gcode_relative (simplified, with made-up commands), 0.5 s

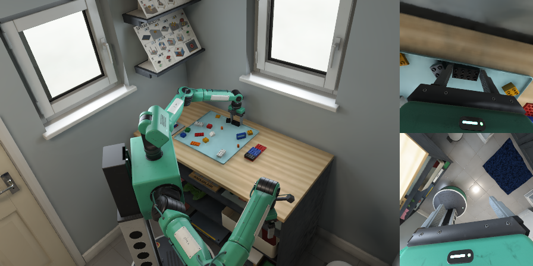R 447 -366 272, 0 0 -100, 0 -100 0, 110. L 631 649 28, 0 0 -100, 62 -78 0, 68. Base. Camera 123 -1094 1374, 11 78 -62, 98 -20 -8

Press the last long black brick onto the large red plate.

T2 G91 G1 X0.1 Y-0.4 Z11.8 A0.5 B0.1 C0.0 S49.3
